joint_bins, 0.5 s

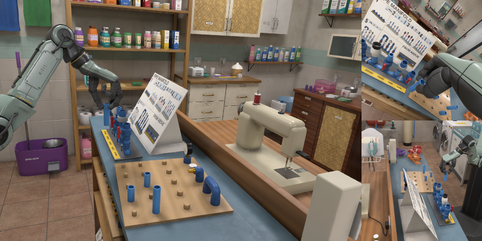R joints -1 9 129 -26 -105 27, 552 -67 221, 3 -3 -100, 76 -65 5, 10, tips 19 40 148, 31 68 150, 8 71 149, -13 52 67. Torso joints 754. Camera -170 -747 500, 84 44 -32, 48 -88 6

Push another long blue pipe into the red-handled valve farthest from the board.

95 173 75 113 125 148 0 128 128 128 128 128 128 128 128 128 128 128 128 128
